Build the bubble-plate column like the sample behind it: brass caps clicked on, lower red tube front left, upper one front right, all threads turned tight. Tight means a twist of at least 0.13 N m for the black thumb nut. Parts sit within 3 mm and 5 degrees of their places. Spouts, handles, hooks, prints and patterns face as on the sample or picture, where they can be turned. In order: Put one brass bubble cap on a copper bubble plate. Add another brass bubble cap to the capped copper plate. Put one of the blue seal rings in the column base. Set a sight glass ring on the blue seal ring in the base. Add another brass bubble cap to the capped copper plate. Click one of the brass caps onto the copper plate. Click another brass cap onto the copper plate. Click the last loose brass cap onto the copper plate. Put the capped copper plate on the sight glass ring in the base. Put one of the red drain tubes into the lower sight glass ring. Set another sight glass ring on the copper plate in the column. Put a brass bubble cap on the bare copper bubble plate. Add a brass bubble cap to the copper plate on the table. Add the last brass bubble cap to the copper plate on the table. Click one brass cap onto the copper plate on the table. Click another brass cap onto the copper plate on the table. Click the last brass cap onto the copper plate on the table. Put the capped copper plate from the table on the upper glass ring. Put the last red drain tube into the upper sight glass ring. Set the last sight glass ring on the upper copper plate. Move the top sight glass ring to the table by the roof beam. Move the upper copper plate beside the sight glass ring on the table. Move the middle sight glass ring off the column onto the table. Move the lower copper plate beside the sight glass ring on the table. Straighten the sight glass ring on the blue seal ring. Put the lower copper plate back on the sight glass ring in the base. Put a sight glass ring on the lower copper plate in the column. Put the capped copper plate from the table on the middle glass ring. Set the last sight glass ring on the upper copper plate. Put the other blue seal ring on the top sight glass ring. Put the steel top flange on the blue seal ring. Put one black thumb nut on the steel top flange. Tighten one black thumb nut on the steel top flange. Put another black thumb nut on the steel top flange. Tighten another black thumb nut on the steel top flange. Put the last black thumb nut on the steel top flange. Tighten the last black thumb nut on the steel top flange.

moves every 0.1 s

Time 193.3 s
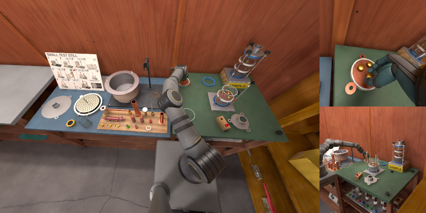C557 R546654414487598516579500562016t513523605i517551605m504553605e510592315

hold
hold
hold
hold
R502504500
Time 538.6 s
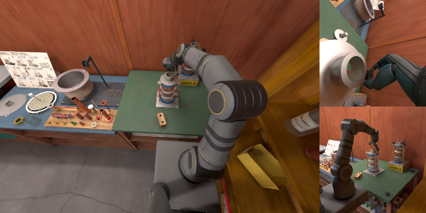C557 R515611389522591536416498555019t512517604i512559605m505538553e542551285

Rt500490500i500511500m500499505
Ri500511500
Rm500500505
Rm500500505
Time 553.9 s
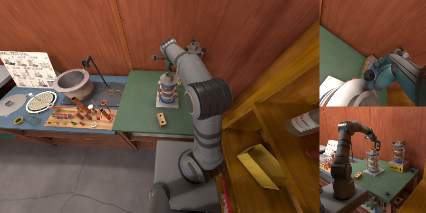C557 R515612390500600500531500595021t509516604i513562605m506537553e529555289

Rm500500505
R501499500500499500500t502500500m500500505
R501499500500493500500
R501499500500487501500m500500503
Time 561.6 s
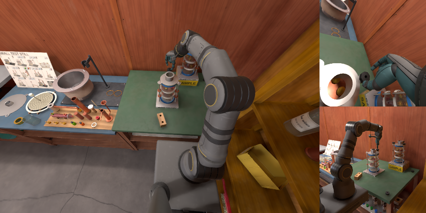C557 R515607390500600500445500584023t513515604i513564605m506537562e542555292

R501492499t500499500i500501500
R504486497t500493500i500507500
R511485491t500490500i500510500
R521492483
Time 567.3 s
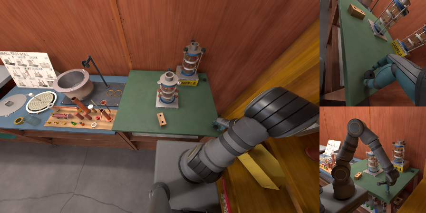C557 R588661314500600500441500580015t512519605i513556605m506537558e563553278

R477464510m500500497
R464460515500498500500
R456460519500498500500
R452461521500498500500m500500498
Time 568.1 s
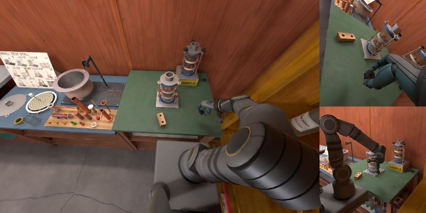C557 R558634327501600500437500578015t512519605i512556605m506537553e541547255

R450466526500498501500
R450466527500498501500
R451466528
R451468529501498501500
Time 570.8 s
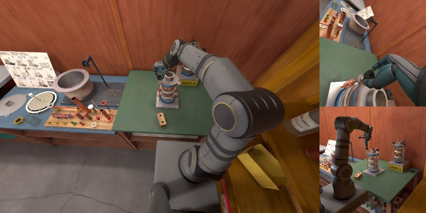C557 R499606366500600500427500568015t512519605i512556605m506538552e541548276

R502503500501500501500
R502505499502500502500
R501507499
R501507499
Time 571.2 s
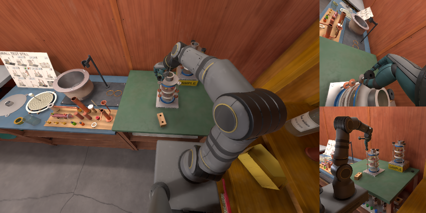C557 R499608366499600502427497568015t512519605i512556605m506538552e541548275

R501507500500500501500
R501507501
R501507501
R500506501
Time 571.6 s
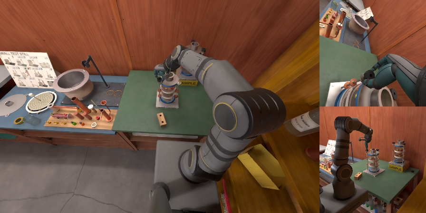C557 R499611366498600502427497568015t513519605i512556605m506538552e542548275

R500504500
hold
hold
R501501500499515500500t500512497i502488497
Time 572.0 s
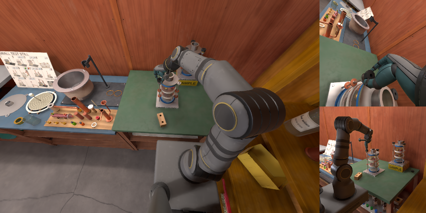C557 R499611366498600502427497568015t513519605i512556605m506538552e542548276

R501501500499529500500t500513497
R501501500499540501500i502487496
R501501500499542501500
R501501500499543501500t503512497
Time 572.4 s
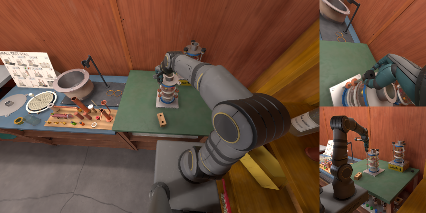C557 R499612366498600501465498594014t511520604i512557605m506538552e540547271

R501501500500544501500
R501501500500544501500
R501500500500541501500
R501500501501529500500
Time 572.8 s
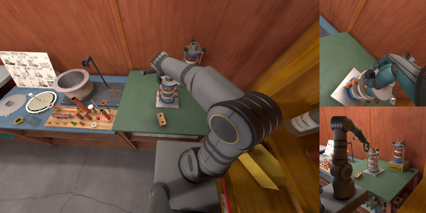C557 R499612366497600502515499599014t512521604i512558605m506538552e538547272

hold
R501500500
R501500500500501500500
hold
Rt502508499i502489498
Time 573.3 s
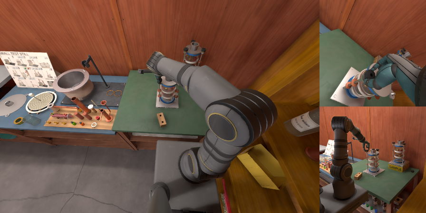C557 R499611366498600503523498597015t512520604i512558606m506538552e537548273

Rt500503499i500496499
Rt500499500i500501500
Rt500499500i500501500
Rt500498500i500502500
Rt500498500i500502500
Rt500494500i500506500m500500502
Rt500489500i500511499m500499505
hold
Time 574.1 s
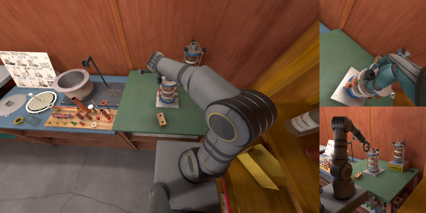C557 R499612366498600503523498597022t512516604i512563606m506538553e537548273

Rt501493500m500500505
Ri501503500m499500505
hold
Rm500500503
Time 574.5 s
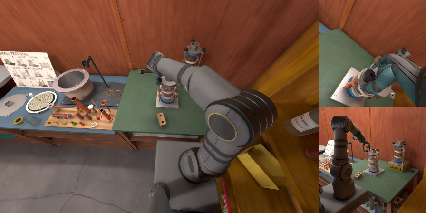C557 R499612366498600503523498597034t513507604i513572605m505537561e537548273

Rm500500502
hold
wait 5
R499499494498500499500
R500498488496500498500
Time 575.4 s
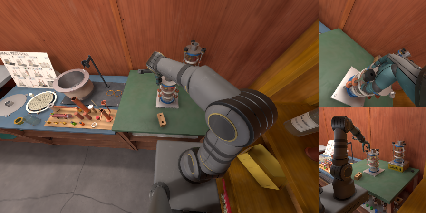C557 R499612365499600502523499597035t513507604i513572605m505537562e537548273

R505498482497499498500
R511499480498498499500
R510499478500497500500
R503499476500497500500i499495501
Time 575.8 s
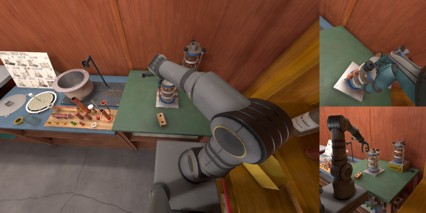C557 R502611358500600500521500598038t513507604i512577604m505537562e538547266

R490499479500497500500i500493501
R480500486499497500500i501492501
R476500500499496500500
R479501513500496500500i503498500
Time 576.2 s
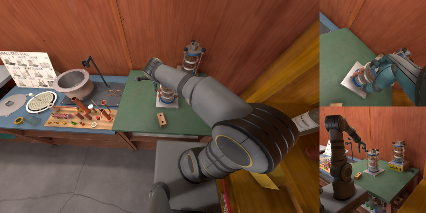C557 R496611354500600499517501599033t513507604i512568606m505537562e538547264

R491501521500497500500i501501500
R502501523500497500500
R513500519500497500500i500505500
R521500513500497500500i499506500
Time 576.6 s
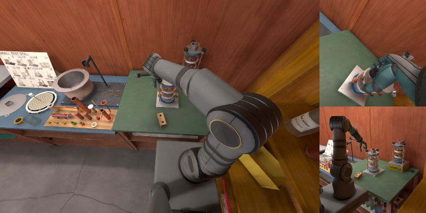C557 R496611361500600499513500599034t513507604i515570606m505537562e537547270

R525500501500498500500
R525500491500498500500
R515500481500498500500i498498500
R505500477500497500500i499495500
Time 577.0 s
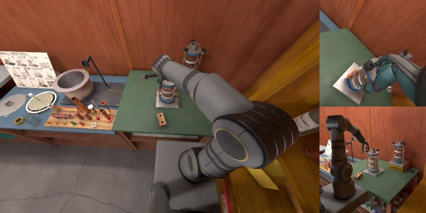C557 R503611358500600500510500599038t513507604i511578605m505537562e538547265

R491500479500497500500i500493500
R481500485500497500500i502492500
R476500498500496501500i503493500
R478501512
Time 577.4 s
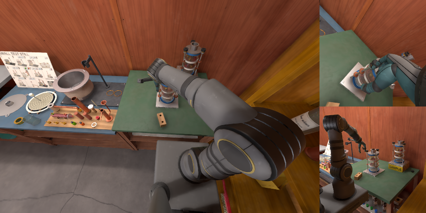C557 R498611354500600500507500600033t513507604i512568605m505537562e538546262

R490501521499496500500i501501501
R501500523i500502501
R513500519500497500500i500504501
R521500513501497501500i500505500
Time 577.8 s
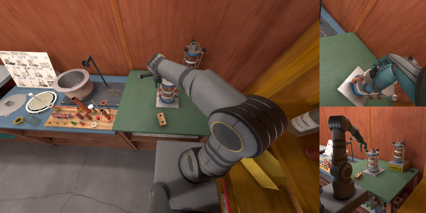C557 R497612361500600499503501600034t513507604i515570606m505537562e538547269

R526500501i499505500
R525500490500498500500
R515500481500498500500i498498500
R504500477500497500500i499494500
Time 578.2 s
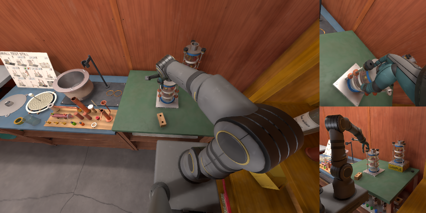C557 R503612359500600500500500600038t513507604i512578605m505537562e538546263

R491500479500497500500i500493500
R481499485499497500500i502491500
R475500498499497500500i503493500
R477501512
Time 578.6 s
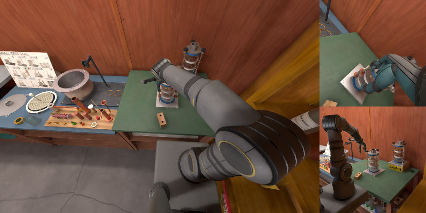C557 R498612354500600499497501600033t513507604i512567605m505537562e538546261

R490501520500499500500i502501501
R500501523i501503501
R512500519i500504501
R520501513i499505500
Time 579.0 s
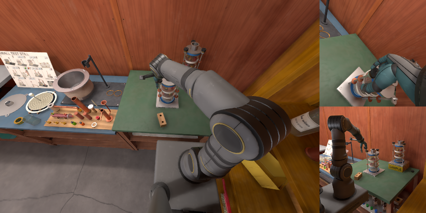C557 R497612361500600500496500600034t513507604i515570606m505537562e538547268

R525500501i498505500
R524500490
R514499480
R504500476i499494500
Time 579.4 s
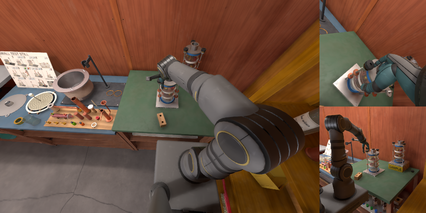C557 R504612359500600500496500600038t513507604i512578605m505537562e538546263

R490500478i500492500
R480500485i502491500
R474500498i503490500
R472500509i504488501
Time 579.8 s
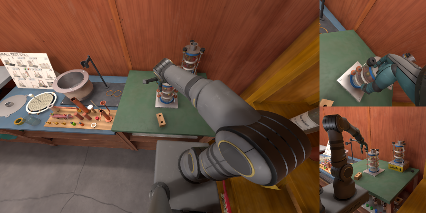C557 R498610355501600499501501600037t513507604i509576604m505537562e534544260

R474500517i505487501
R478501522i505490501
R494502502500500499500i505495500 B500500500
Ri504502501
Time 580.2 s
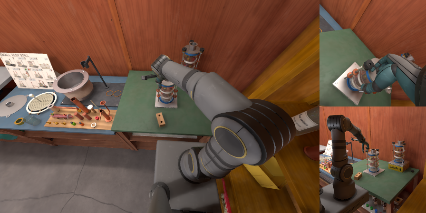C557 R498609360502600499504501600029t513507604i512560604m505537562e533544267

Ri504507501
R494501499i505503501
Ri506502501
R494501500i506503501
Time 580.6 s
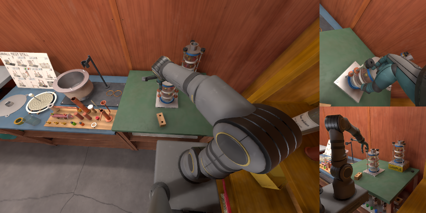C557 R502612357503600499506500600033t513507604i511568605m505537562e537547264

R495501500
R496500500i507503500
Ri507503500
R497500500i506504500
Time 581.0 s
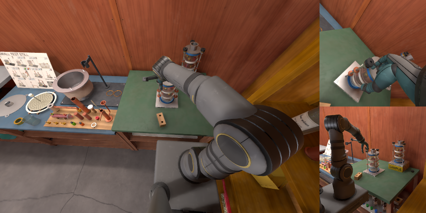C557 R503612357503600499505501600033t513507604i513569605m505537562e538547263

hold
R498500500i505505500
hold
R499500500
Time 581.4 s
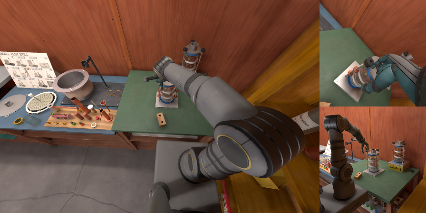C557 R503612357502600499505501600034t513507604i515570605m505537562e538546263

R499500500
R500500499500497501500i503505500
R501501498500495502500i503505501
R503501497500493502500
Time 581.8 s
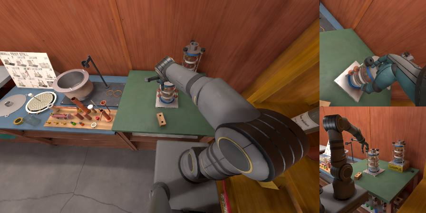C557 R504612356501600499501501600035t513507604i515573606m505537562e538546261

R503502498501493502500
R503502498501494502500i501501500
R501501499500496501500i499500500
Ri499499499
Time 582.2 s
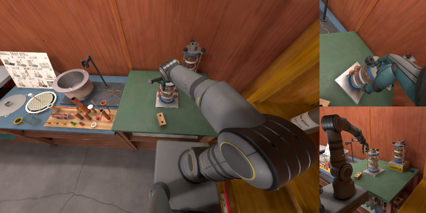C557 R505612355499600500496500600036t513507604i516575606m505537562e539546259

Ri499498499
Ri500498500
R501500500i500498500
Ri499498500
Ri499498500
R501497500i499499500
R502491500i499500500
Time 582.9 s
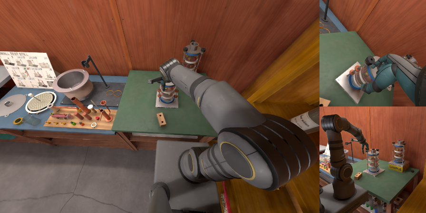C557 R505612355500600500495500600035t513507604i514571605m505537562e539546259

R500486505
R495485514
R489489522
R486494526
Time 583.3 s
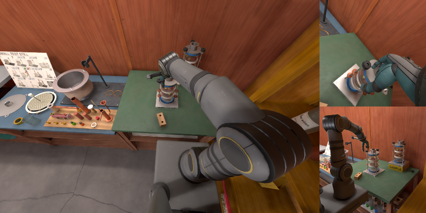C557 R504608358500600500495500600035t513507604i513572605m505537562e539546262

R488498523
R491500518
R495500511
hold
